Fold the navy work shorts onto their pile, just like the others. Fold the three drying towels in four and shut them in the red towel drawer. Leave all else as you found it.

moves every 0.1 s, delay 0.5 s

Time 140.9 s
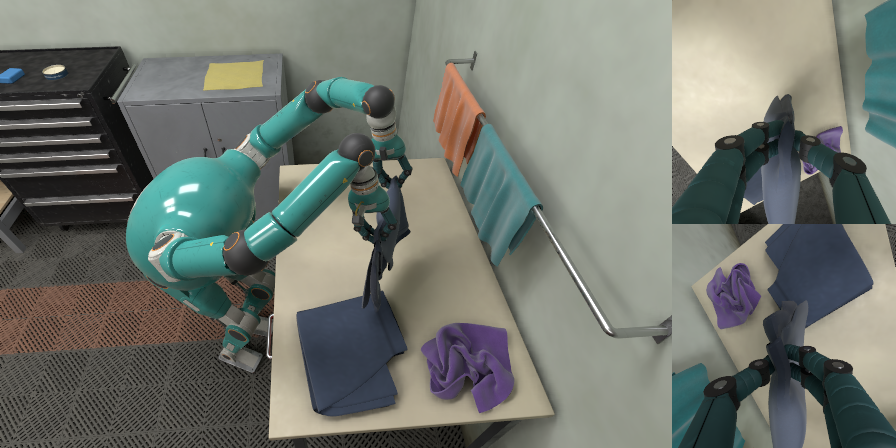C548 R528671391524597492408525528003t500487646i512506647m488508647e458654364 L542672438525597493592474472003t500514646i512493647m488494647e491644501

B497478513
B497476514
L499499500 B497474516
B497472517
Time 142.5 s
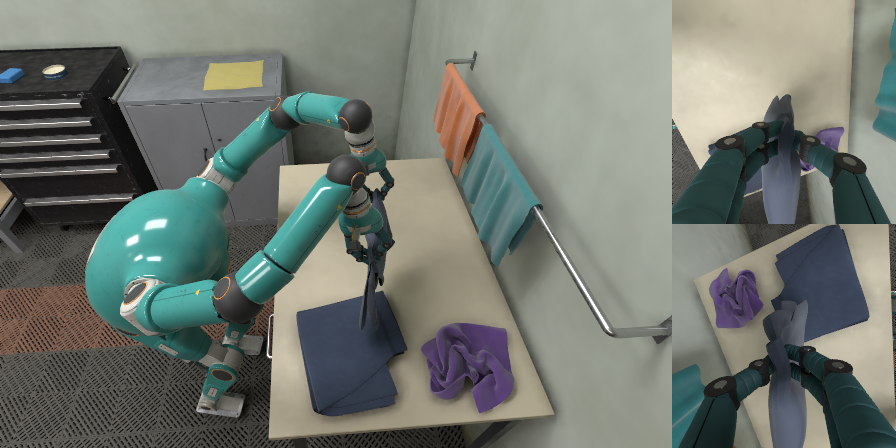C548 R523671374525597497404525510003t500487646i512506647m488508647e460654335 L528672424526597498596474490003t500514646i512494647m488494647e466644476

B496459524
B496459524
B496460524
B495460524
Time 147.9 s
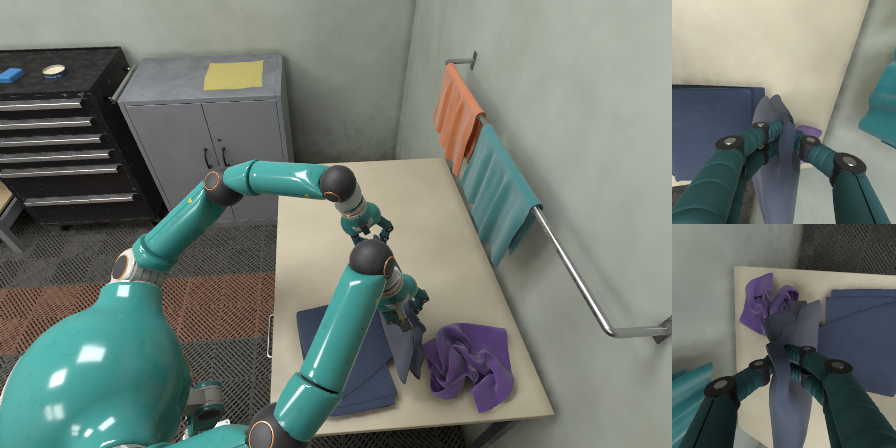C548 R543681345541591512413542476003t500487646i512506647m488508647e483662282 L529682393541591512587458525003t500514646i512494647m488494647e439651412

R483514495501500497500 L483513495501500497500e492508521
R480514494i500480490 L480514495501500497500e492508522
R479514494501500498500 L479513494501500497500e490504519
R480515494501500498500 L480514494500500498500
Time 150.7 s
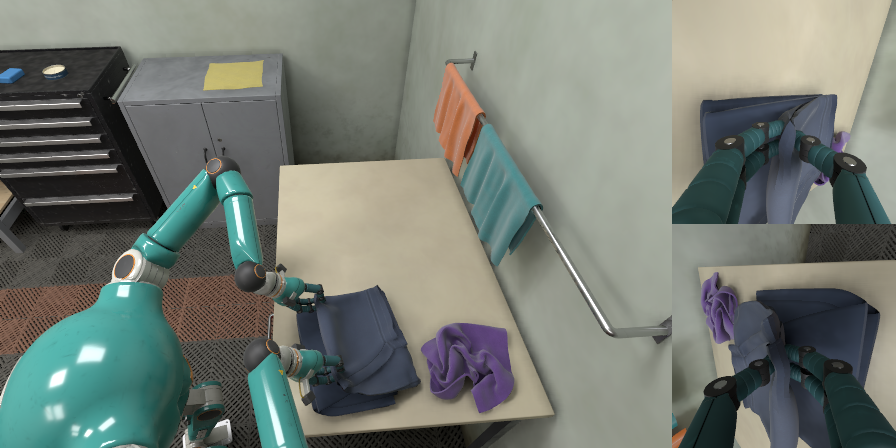C548 R502731333562576518426565479003t500487646i512506647m488508647e488678252 L488732381562577517574436521003t500514646i512494647m488494647e429664438

R496504499 L496504499
hold
hold
hold
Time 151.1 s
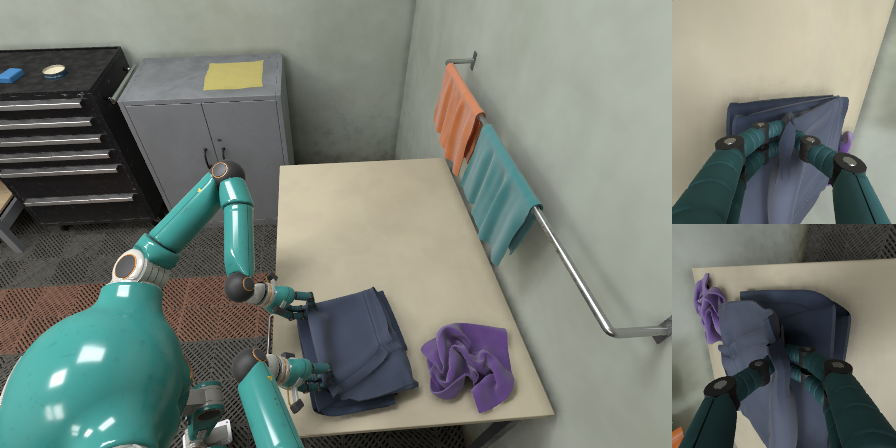C548 R497737332564575518428567480003t500487646i512506647m488508647e489681254 L483738379564575518572434520003t500514646i512494647m488494647e432667437

hold
R499501499499500503500t500522488i500484492m500484492 L499500500499500503500t500478489i500516492m500515492
R499501499498500507500t500506495i500500497m500500497 L499501499498500507500t500494495i500499497m500499497
R499500500497500509500t500487499i500517499m500518499 L499501499498500509500t500512499i500483499m500482499
R498500500497500509500t500480500i500524500m500519500 L498500499498500509500t500519500i500476500m500476500e496495501
R498500499498500509500t500478501i500525500m500523500 L498500500497500509500t500521501i500475500m500475500
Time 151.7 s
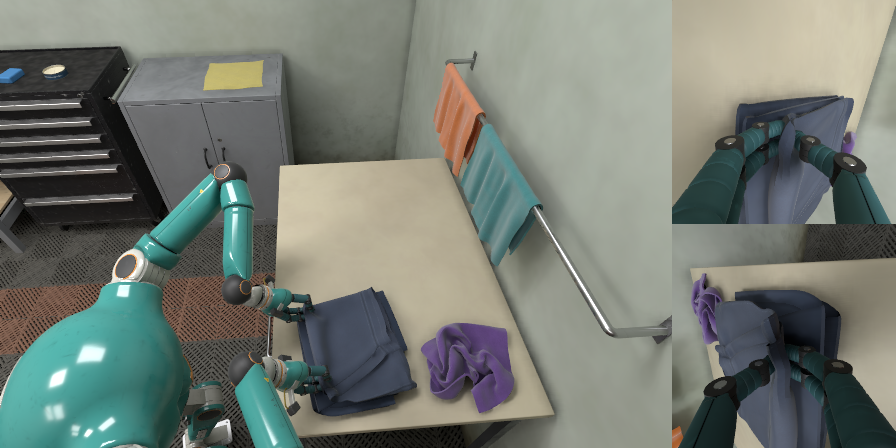C548 R496737332564575518428566480003t500487646i512506647m488508647e489681254 L482738379564575518572434520003t500514646i512494647m488494647e432667437

R498500499498500509500t500488500i500515500m500513500 L498500500497500509500t500512500i500486500m500486500
R498500500497500509500t500497500i500505500m500506500 L497500499497500509500t500503500i500492500
R498500500497499509500i500501500m500502500 L497501499497500509500i500495501m500496501
R497499499498499509500e498496498 L498500499498500509500i500498501m500499501
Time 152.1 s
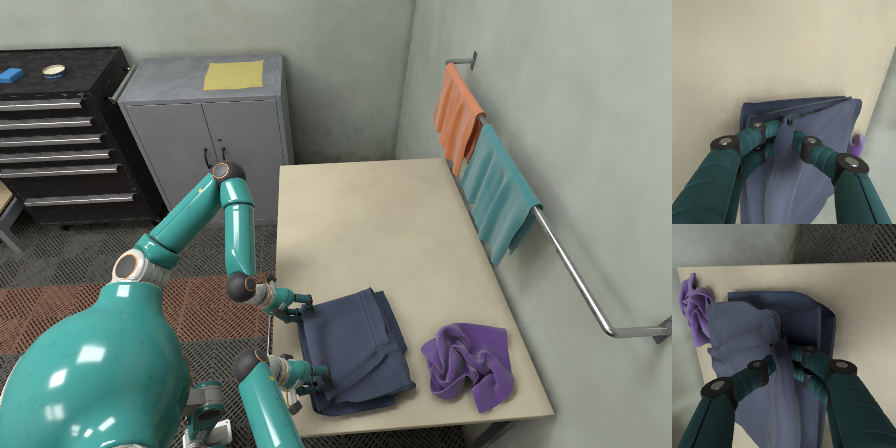C548 R495738331555582515421557478025t500477645i512519646m488520646e489681253 L481739379555582516579443522025t500523645i512481646m488480646e431666438

R497499499498500509500 L497499499498500509500i500501500m500501500
R497498499497500509500 L497498499497500509500
R497499499497500509500 L497499500497500509500
R497498499497500509500 L497499499497500509500
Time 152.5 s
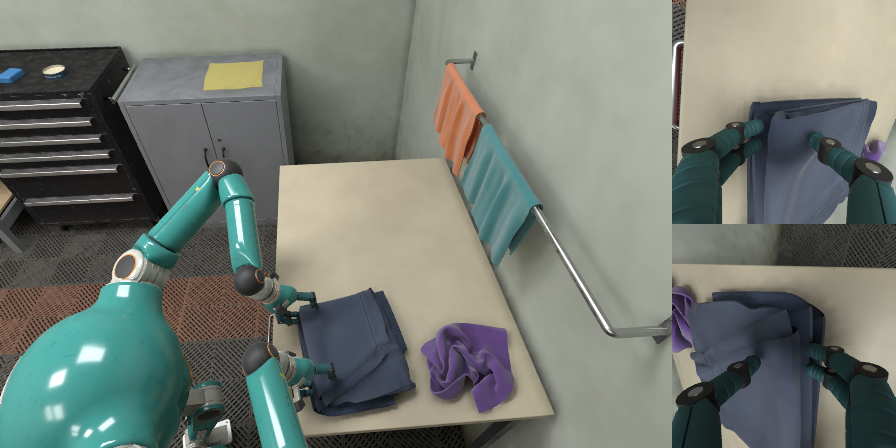C548 R494738331545589512415546476050t500466645i512533646m488532646e488680252 L480739379545588513585453524049t500534645i512468646m488467646e430666439

R497498499498500508500 L496498499498500509500e500498499
R494499499499500506500 L494499498499500507500e500496498
R491501498499500504500 L492500497499500504500
R489501497499500502500 L490501497499500502500
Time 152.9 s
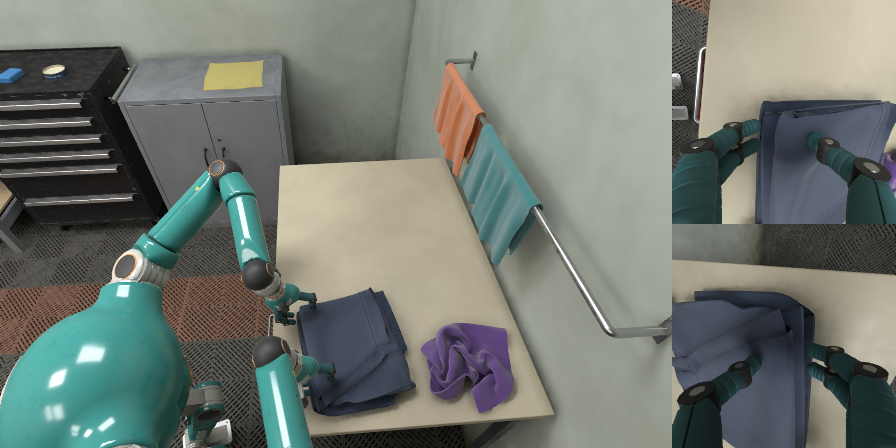C548 R493738331532594509410534474049t500467645i512532646m488532646e488679252 L479739378533594509590466526049t500533645i512467647m488467646e430666439

R488501496499500502500 L488501497499500502500
R488500496499500502500 L487501497499500502500
R488500496499500502500 L488501497500500502500
R488500497499500503500 L488501497500500503500
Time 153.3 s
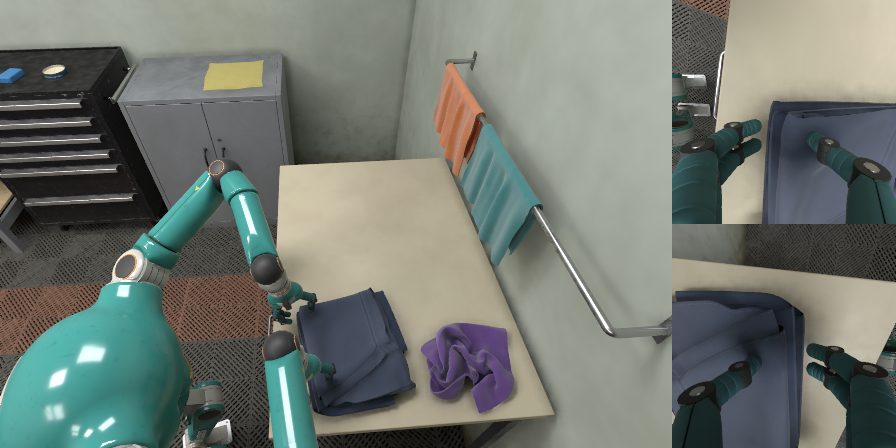C548 R490737330522597507406523473049t500467645i512532646m488532646e488679252 L476738377521597506594478527049t500534645i512468646m488468646e430665438

R489500497 L488500496499500503500
R489499497500500502500 L489498497499500502500
R490496497499500503500 L490495497499500502500
R493488498499500504500e497492501 L493488498499500503500
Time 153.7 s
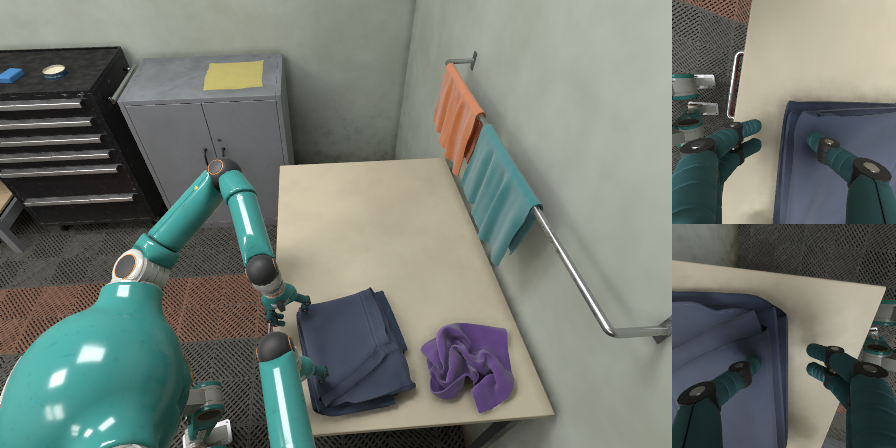C548 R485738328519598505406520473049t500467646i512532646m488532646e488679252 L471739376519598505594480527049t500534645i512468646m488468646e429665439

R497480499499500504500e496489501 L497481499499500505500
R503473501498500505500e497489500 L502473501499500506500
R507468502498500506500e497489503 L506467501498501506500
R511465504498500506500e497487505 L511465503498501506500
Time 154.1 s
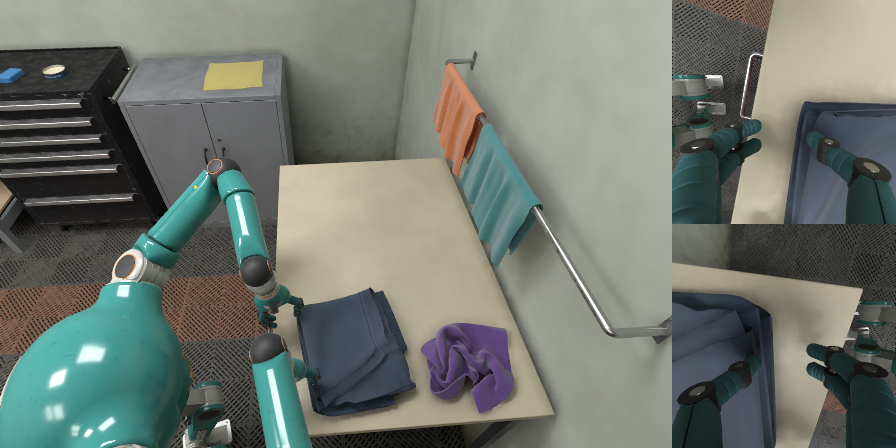C548 R480737327515599505405516473049t500467646i512532646m488532646e488678252 L466738375515599504595484527049t500533645i512468646m488468646e428665439

R514465504498500505500 L514465504499500505500
R516469505499500505500 L516469504499500505500
R516475505499500504500 L516475504499500504500
R514482504499500502500 L514482504499500502500
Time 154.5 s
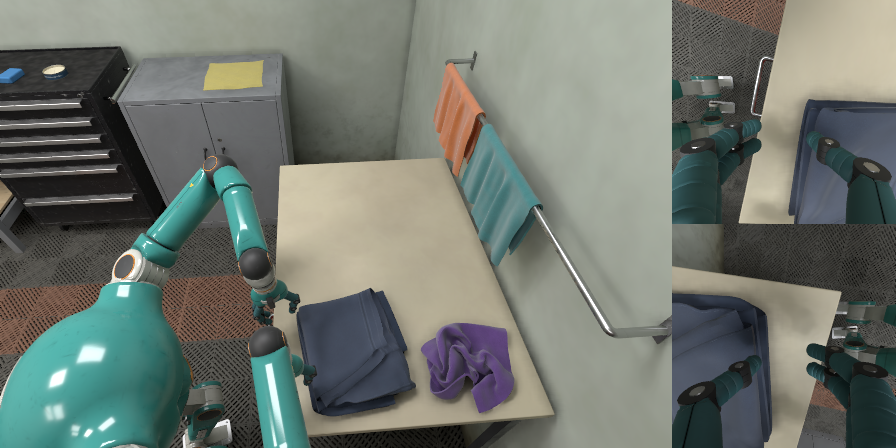C548 R480728327509600503404510472049t500467646i512532646m488532646e486674252 L466729375509600503596491528048t500533645i512468646m488468646e426662439

R510489503 L510489503500500501500
R505495502 L505494502
R502498500
L500500500
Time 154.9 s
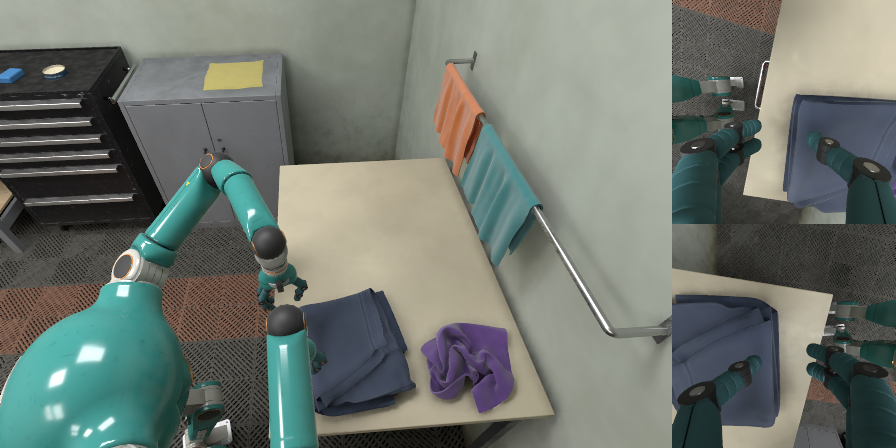C548 R485714329501600501404501472049t500467646i512532646m488532646e486670256 L472715376501600500596499527048t500533645i512468646m488468646e428659436

R500500500
R501500501 L501501500
R507501504501500499500 L507502502500500499500
R514503508501500498500 L515503504501500497500e502499497
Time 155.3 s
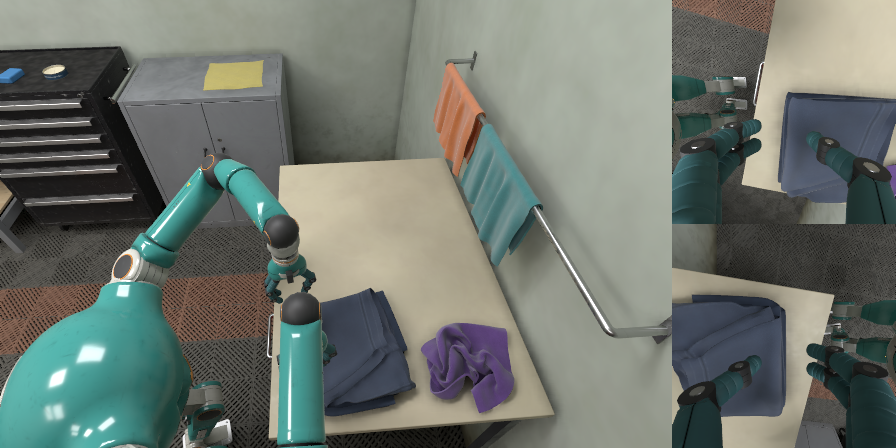C548 R489710330500600500404500472049t500467646i512532646m488532646e486669257 L475710377499600500596501527048t500533645i512468646m488468646e428659435

R521505512501500496500 L524505506501500496500
R526507515501500495500e503502512 L529506507501500495500
R528508516502500494500e503502513 L530508508501500495500
R528509517502500494500e503504512 L531509507502500494500
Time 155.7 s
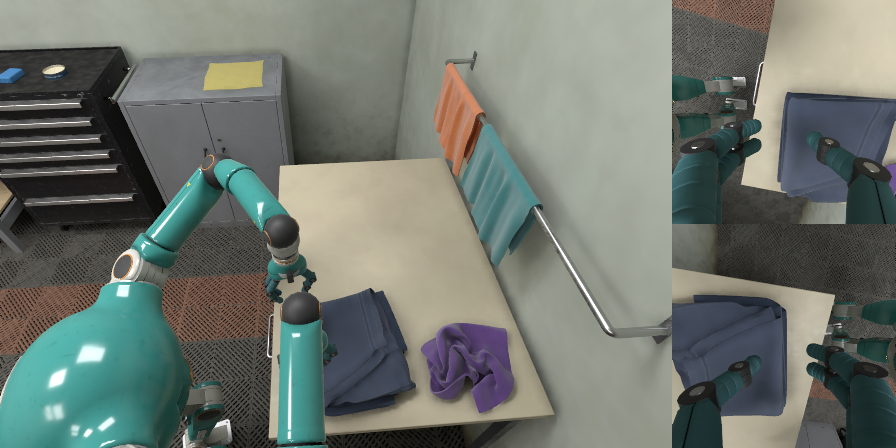C548 R490710330501600500404501472049t500467646i512532646m488532646e486669258 L476711378500600500596500527048t500533645i512468646m488468646e429659435

R528510516502500494500e503504513 L530510507502500494500
R528510516502500494500 L530510508502500494500
R527510517502500494500 L530510508501500494500
R526511517502500494500 L529512508501500494500
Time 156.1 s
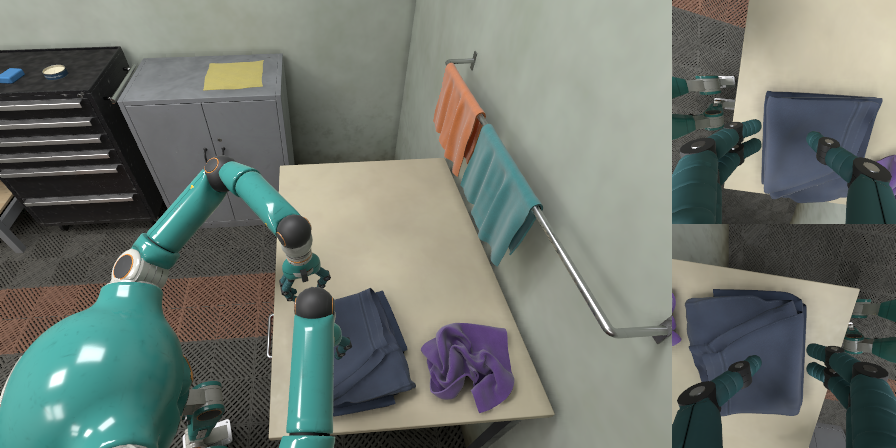C548 R501712336507600502404507472049t500467646i512532646m488532646e487670263 L488713381507600502596493527048t500533645i512468646m488468646e432660433

R527512516502500494500 L529512508502499494500
R527513515502500494500 L529512508502499494500
R526513517502500494500 L529512507502500493500
R526513518502500493500 L529513508502500492500
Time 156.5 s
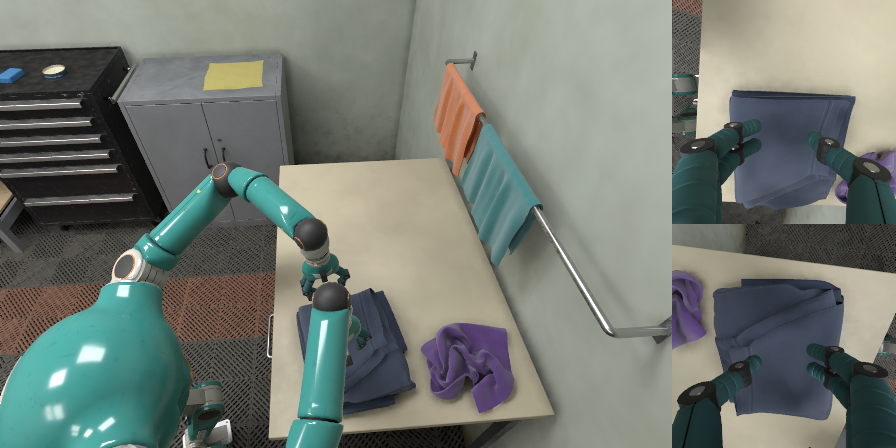C548 R514717344516599505405517473049t500467646i512532646m488532646e489673269 L503718384516599504595484527048t500533645i512468646m488468646e436663430

R526514518502500492500e501506516 L529514508502500492500
R525515517503500492500 L527516508502500492500e507507495
R521516513502500493500 L522517506502500493500
R515517508502500494500 L517516504501500494500
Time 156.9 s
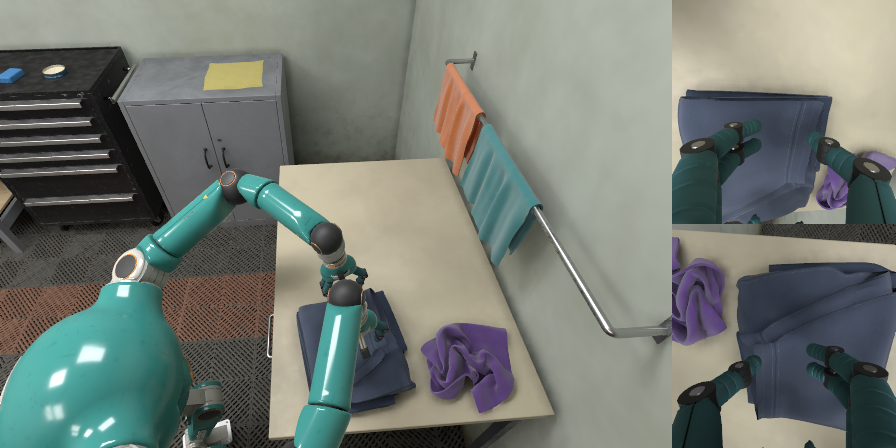C548 R524722350523597507407524473049t500467646i512532646m488532646e490677276 L514723387523597507593476527048t500533645i512468646m488468646e440667428

R509516504 L511516503
R506514501 L506514502
R503508501 L502508501
hold
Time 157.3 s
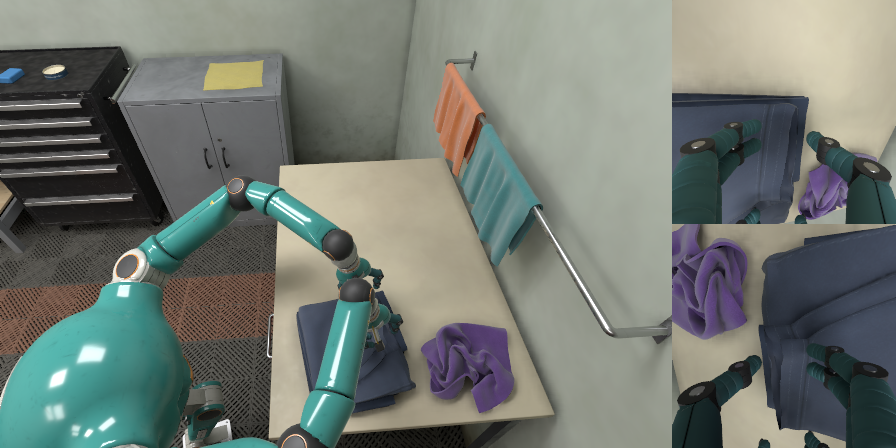C548 R536729358534594510410535474049t500467646i512532646m488532646e491680282 L526731391534593510590464526048t500533645i512468646m488468646e443671426

hold
L500500500
hold
R503501501 L503501501
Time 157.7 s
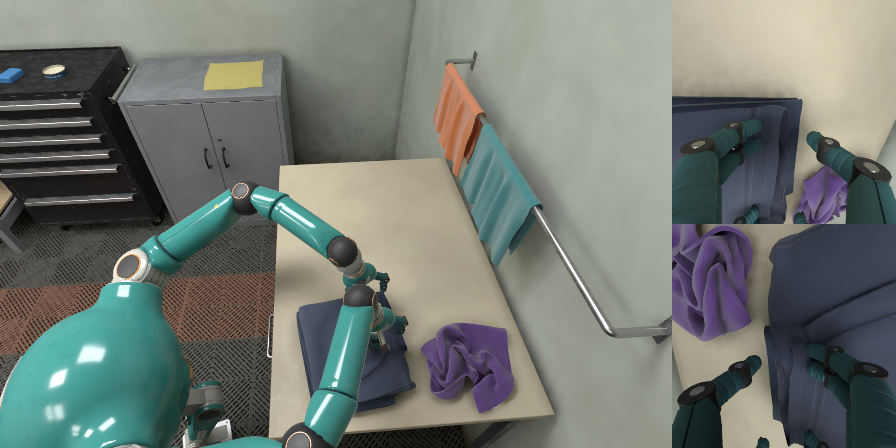C548 R538734358536593511411537474049t500467646i512532646m488533646e492684282 L529735392536593510589463526048t500533645i512468646m488468646e445674426

R506503502 L506503502
R509504503 L509504502
R511503503m500499500 L511503502
R512502503i500499500 L512502503
R513503503 L512502504
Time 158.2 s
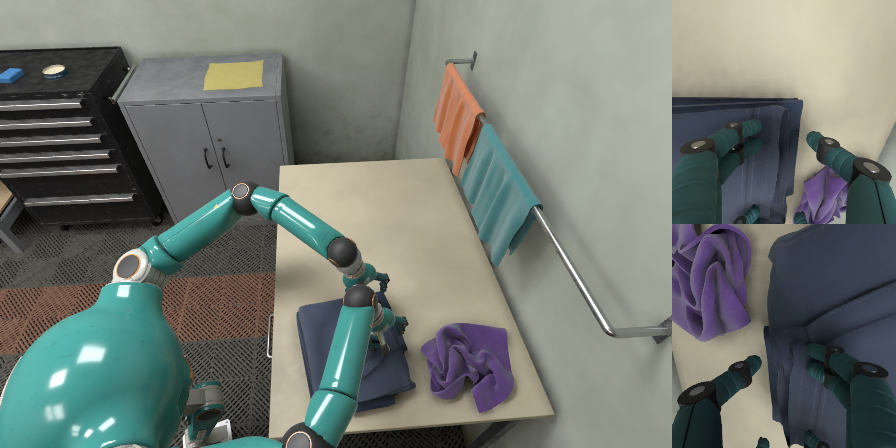C548 R538734358536593511411537474049t500467646i512532646m488532646e492684283 L529735392536593510589463526048t500533645i512468646m488468646e445674426

R513503504 L513502504
R514503504i500498501 L513502504m500501501
R514503504i500497501 L513502504
R514504504m500499501 L513502503
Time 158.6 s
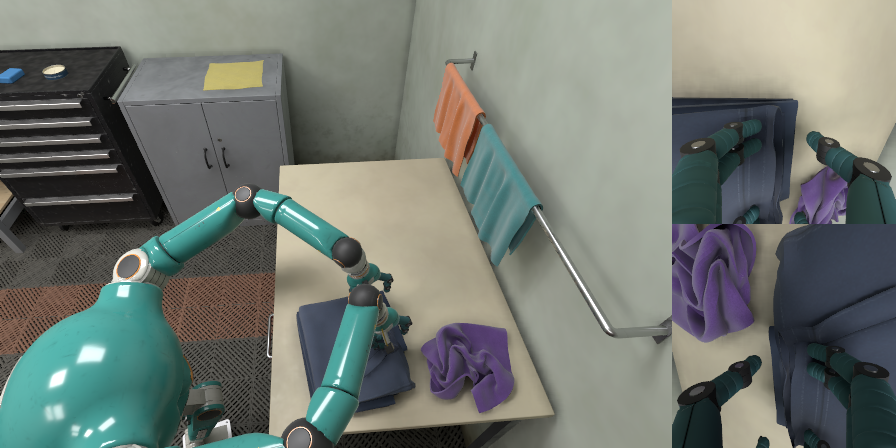C548 R542735360536593511411537474050t500467646i512533646m488533646e491685286 L532736393536593510589463526048t500533645i512468646m488468646e447676423

R514505504i500497500 L513503503
R515505504m500499501 L513503503
R514505504 L513502504
R512504503 L512501504
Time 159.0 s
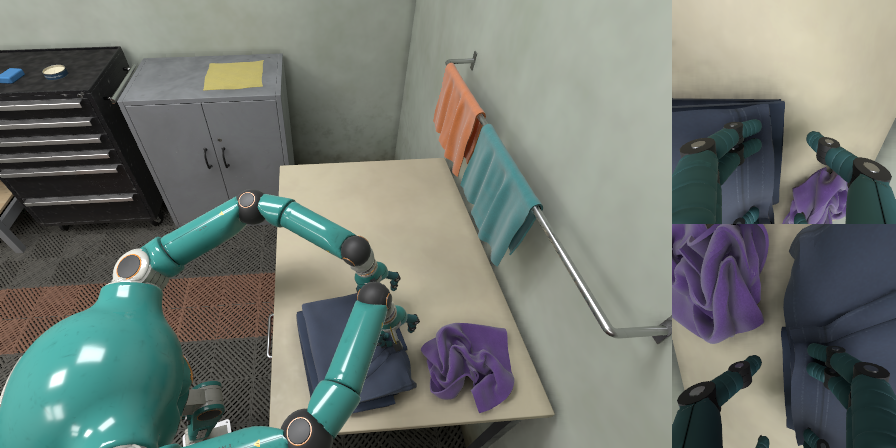C548 R547735361535593511411537474049t500467646i512533647m488533646e491686290 L537737394536593510589463526048t500533645i512468646m488468647e450678420

R510499503 L510498503
R507494502i500501500 L507493501
R502485501 L502484500m500499499
R497477500m500501499 L497476499
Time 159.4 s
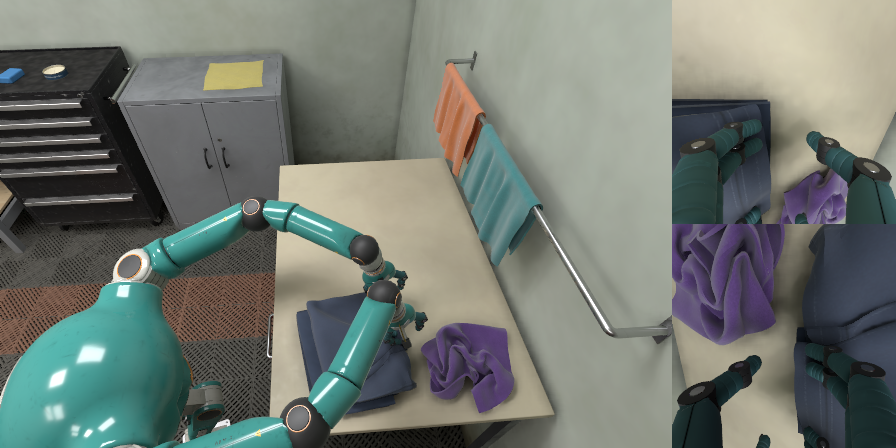C548 R553736363535593510411537474047t500467646i512530647m488531647e490688296 L544738396536593510589463526048t500533645i512468646m488468647e453681416

R493469498i500501500e497480495 L492470499
R490466497 L489467497
R489464496 L488465496
R487467496 L487467496
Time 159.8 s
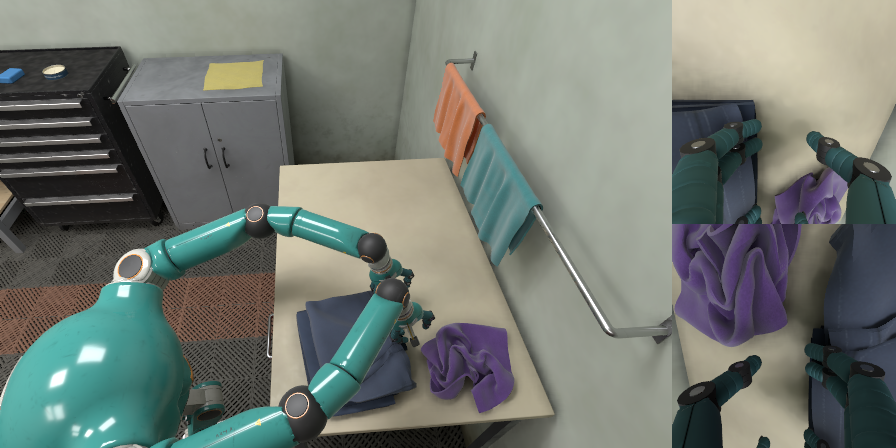C548 R556735363535593510411537474047t500467646i512531647m488531647e488688300 L547736397536593510589463526048t500533645i512468646m488469647e454681412

R488470497 L489470497
R491476497 L491476498
R495487499 L494487499
L498496499
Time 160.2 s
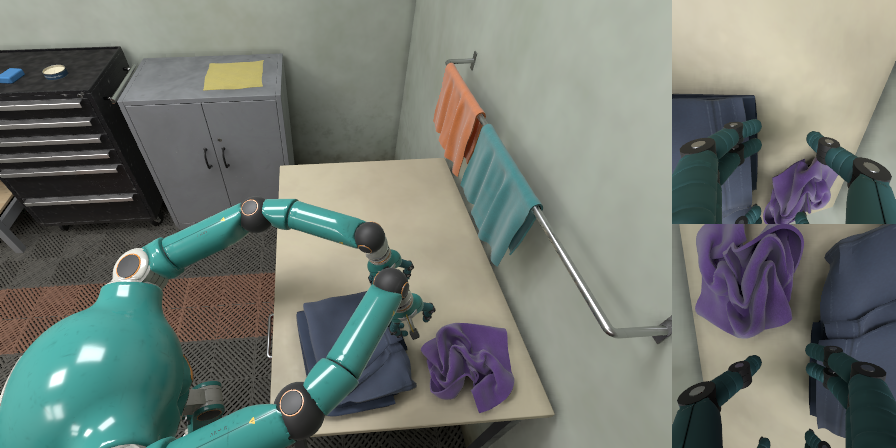C548 R552719362536593511411537474048t500467646i512531647m488532646e487680298 L542721396536593510589462526048t500533645i512468646m488468646e451673414

hold
hold
hold
B504496501
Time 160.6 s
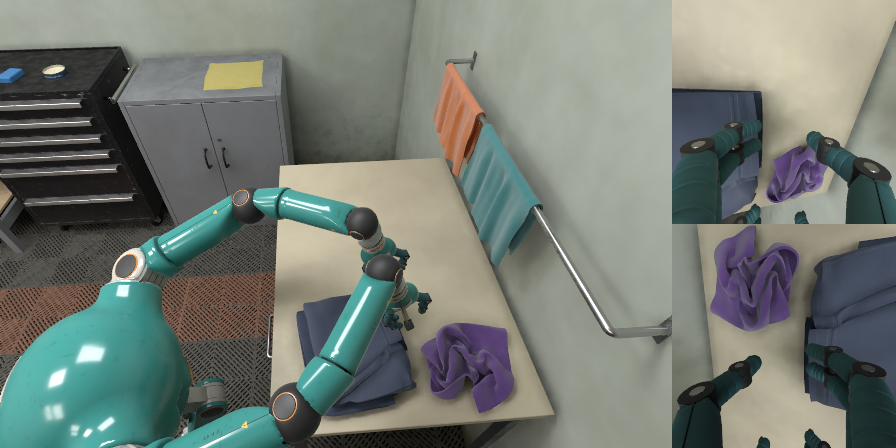C548 R548709361536593511411538474048t500467646i512531647m488532646e486674296 L539711395536593510589462526048t500533645i512468646m488468646e448668415

B510489503
B517481505
B524474507
B528470508
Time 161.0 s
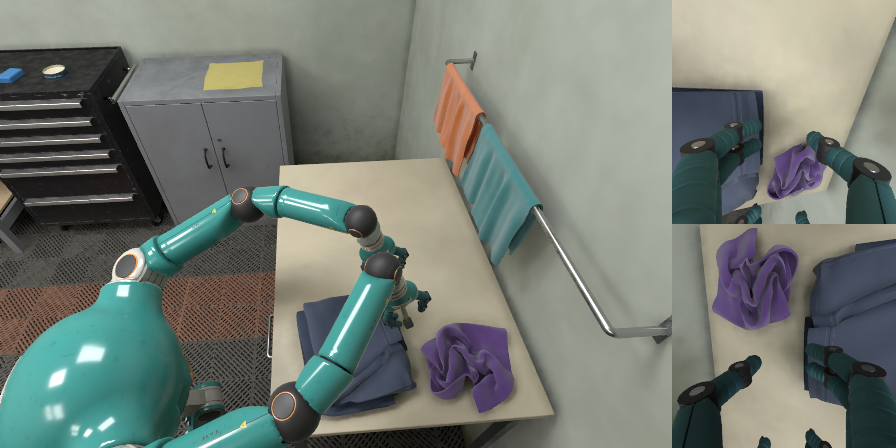C548 R548709361536593511411537474048t500467646i512531647m488532646e486674296 L539711394536593510589463526048t500533645i512468646m488468646e449668415

B529468508
B528469508
B526472508
B521477506
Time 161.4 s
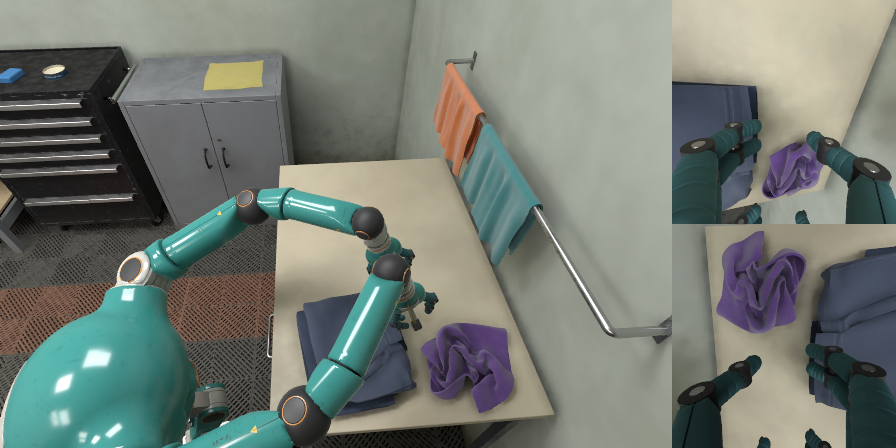C548 R558709358536593511411537473048t500467646i512531647m488532646e495674293 L547711391536593511589462527048t500533645i512468646m488468646e456668411

B515484504
B507492502
hold
hold
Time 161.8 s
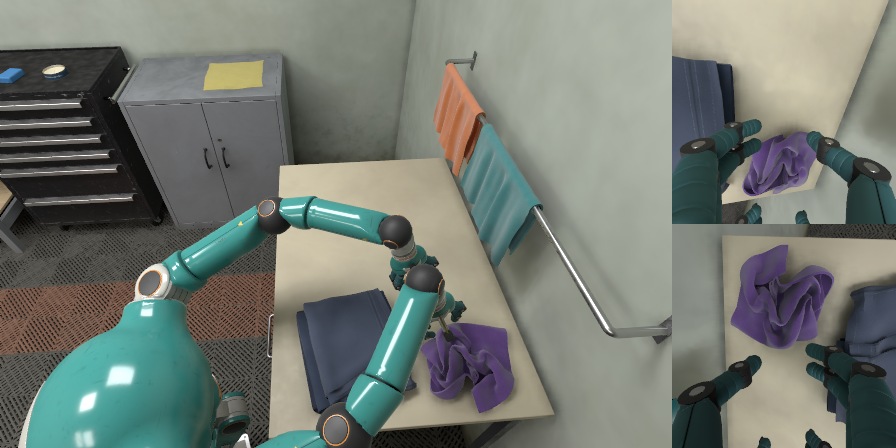C548 R572710353535593512412537471048t500467646i512531647m488532646e511674286 L561711386535593512588463529048t500533645i512468646m488468646e469668403

R499499500
hold
hold
hold
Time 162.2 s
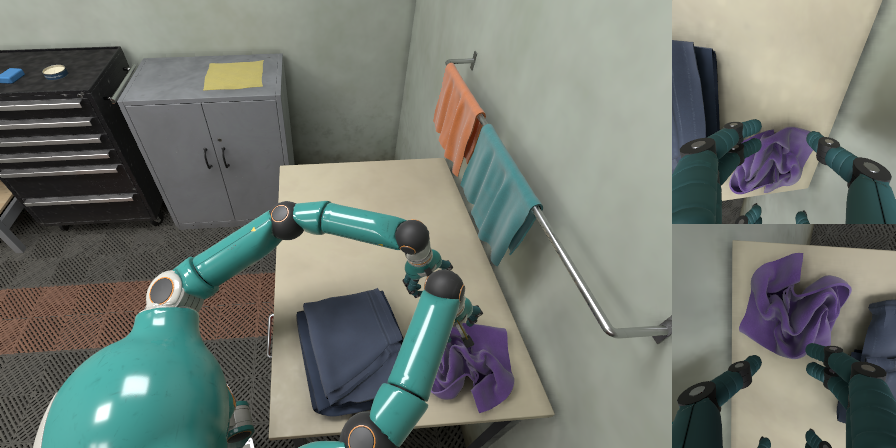C548 R575709352535593512412537470048t500467646i512531647m488532646e516674284 L564711385535593512588463530048t500533645i512468646m488468646e473668401

Rt500501500i500499500
R501502497500499501500t500505500i500495500m500495500 L500502498500504501500t500495500i500505500m500509500
R503505493 L500505495501508501500
R505508488499498502500t500505500i500495500 L500508492501512502500t500495500i500505500m500504500
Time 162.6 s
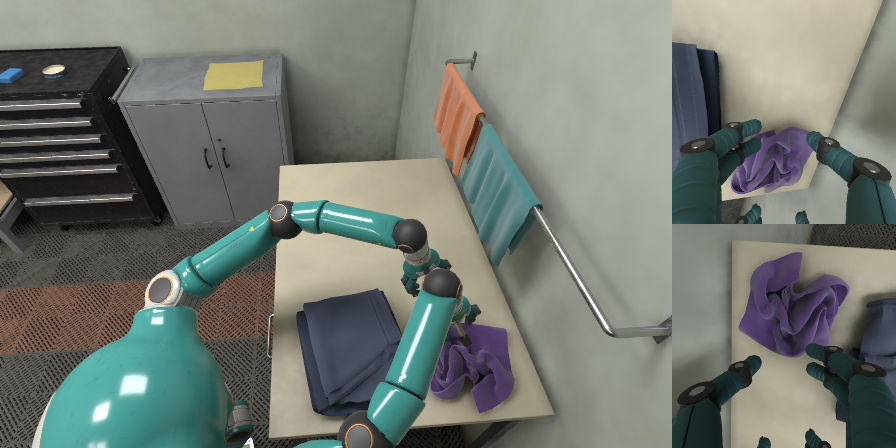C548 R575709352535593512412537470048t500467646i512531647m488532646e516674284 L564711385535593512588463530048t500533645i512468646m488468646e473668401

R506509486499497502500t500505500i500495500m500495500 L499509491501515503500t500495500i500505500m500504500
R505510486499497502500t500505500 L499510490501516503500t500495500i500505500
R506511485499497502500t500502500i500498500m500499500 L500510490501517503500t500495499i500504499m500504499
R506511485499497502500t500507498i500494499m500495499 L500510490501517503500t500498500i500502500m500501500
R506510485499497503500t500501500i500499500m500498500 L500510491501516503500t500495499i500504500m500503500
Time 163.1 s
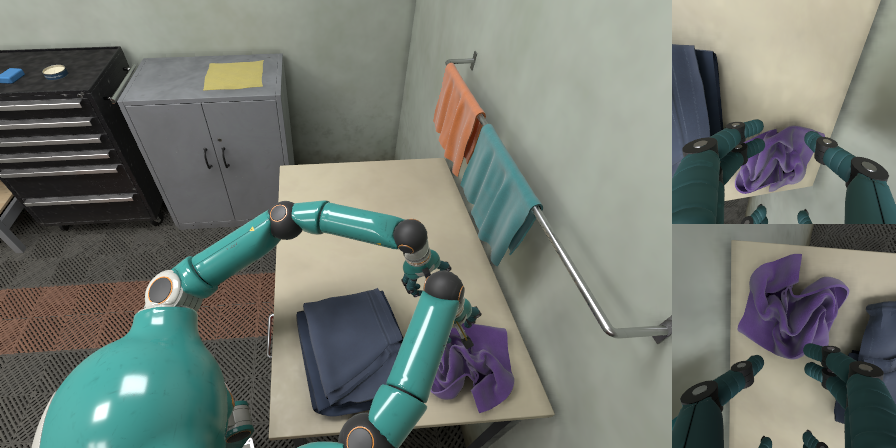C548 R576711349534593512412536469039t500471646i512527647m488528646e517676282 L564713383535593509591464520038t500529645i512472646m488475646e474669401

R505510485498497503500 L500510491501516503500t500501501i500499501m500499501
R506509485499497502500 L500510490501516503500t500501501i500500501
R506510485499497502500 L499510490501516503500i500499500
R506511485499497502500t500499500i500501500 L499510490501517503500t500501500
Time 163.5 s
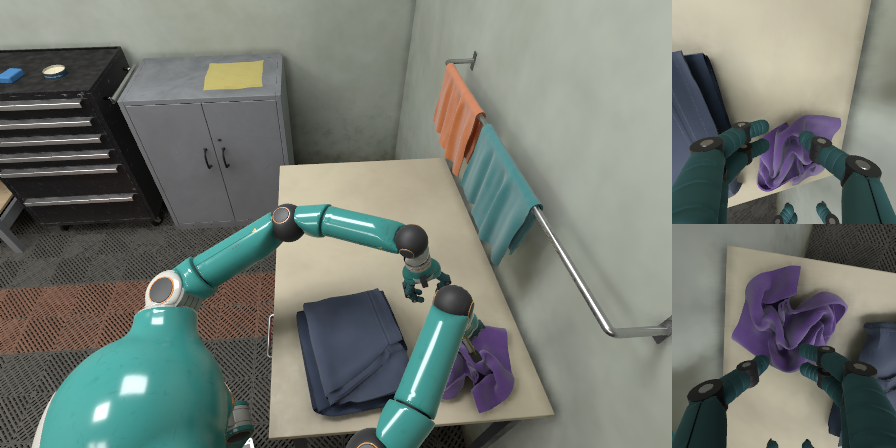C548 R579716343530594512413533464030t500476645i512523647m488524646e520678276 L564717378532595502595468496029t500524645i512477646m488478646e475672401

R506510486499497502500 L500510490501517503500
R506510486499497503500 L500510490501516503500
R506510485499497503500 L500510490501516503500
R506510485499497502500 L500510490501516503500
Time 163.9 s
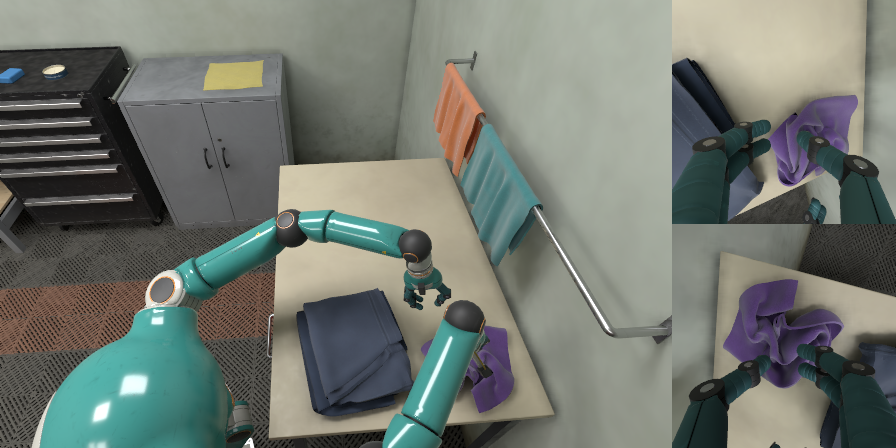C548 R581719338527596512413529460029t500477645i512522647m488523646e521681272 L563721375528596497593473476029t500524646i512477647m488477647e477675399

R506510485499497502500 L500510490501516503500
R505511485498497502500 L500510490501516503500
R506510485498497502500e500501494 L500510490501517503500
R506510485499497502500 L499510490501516503500
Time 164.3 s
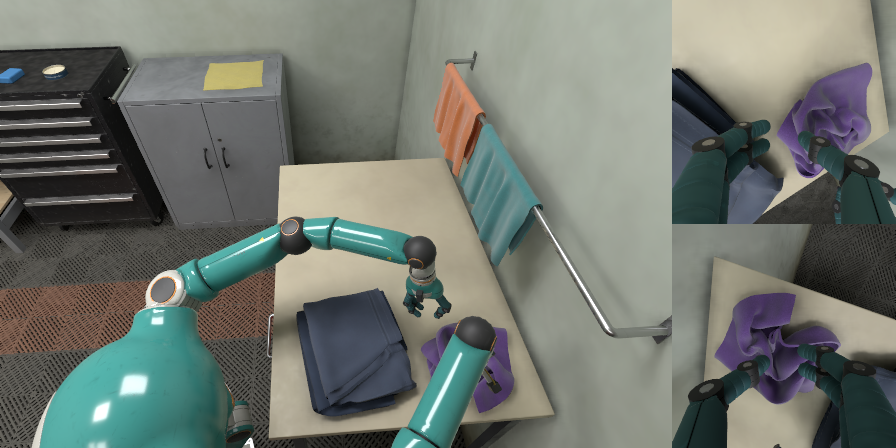C548 R583725330522597511414525455030t500476645i512523647m488523646e522683269 L563726370521597492584478451030t500524646i512477647m488477647e480679395

R505508487499497502500 L500509491501515503500
R505508488499497502500 L500508492501513502500
R504507491 L500507493501510501500
R503505493500499501500 L500505496501508501500
